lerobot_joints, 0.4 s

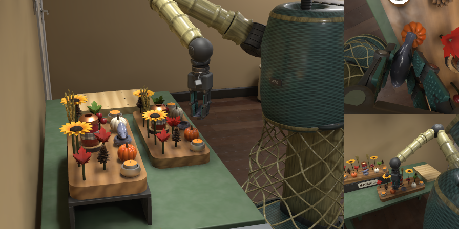R joints 126 35 57 128 -72 -65 55, 547 -62 144, 0 0 -100, 44 -90 0, 30. Torso joints 555. Camera 1636 1154 746, -58 -73 -35, -79 62 0
{"j1.pos": 125.6, "j2.pos": 34.6, "j3.pos": 57.5, "j4.pos": 127.9, "j5.pos": -71.8, "j6.pos": -65.2, "j7.pos": 54.8, "grip.pos": 27, "t1.pos": 554.8}

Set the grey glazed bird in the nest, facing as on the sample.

{"j1.pos": 125.4, "j2.pos": 40.3, "j3.pos": 57.3, "j4.pos": 131.0, "j5.pos": -73.9, "j6.pos": -67.5, "j7.pos": 36.7, "grip.pos": 22, "t1.pos": 555.2}
